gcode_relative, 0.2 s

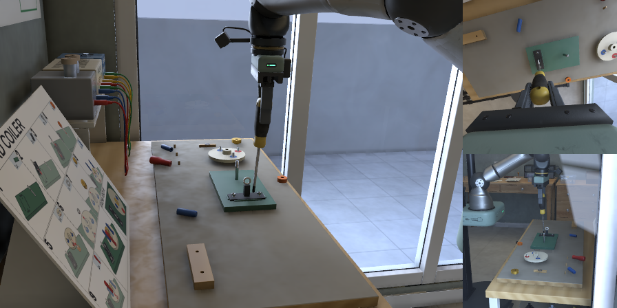R 453 -289 212, 0 0 -100, -13 -99 0, 32. Base. Camera 702 558 429, -20 -92 -32, -98 20 3

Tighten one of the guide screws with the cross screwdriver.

G91 G1 X0.5 Y-0.9 Z0.3 A0.0 B0.0 C-22.7 S22.6
